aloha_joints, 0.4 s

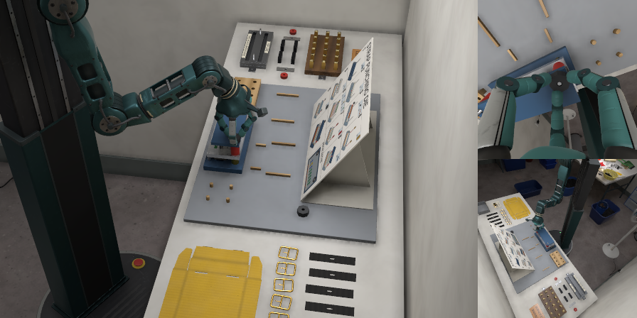R joints -52 3 113 8 -76 169, 298 304 128, 0 0 -100, -44 -90 -1, 25, tips 0 -19 150, 21 12 152, -16 9 150. Torso joints 842. Base. Camera 1226 -784 1358, -47 56 -68, 77 63 -2
[-0.910, 0.048, 1.969, 0.137, -1.326, 2.947, 0.17, 0.000, -0.019, 0.150, 0.021, 0.012, 0.152, -0.016, 0.009, 0.150, 0.842, 0.000, 0.000, 0.000]

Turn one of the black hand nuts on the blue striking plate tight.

[-0.911, 0.047, 1.973, 0.129, -1.328, 2.961, 0.20, 0.000, -0.021, 0.150, 0.023, 0.014, 0.151, -0.017, 0.010, 0.150, 0.842, 0.000, 0.000, 0.000]
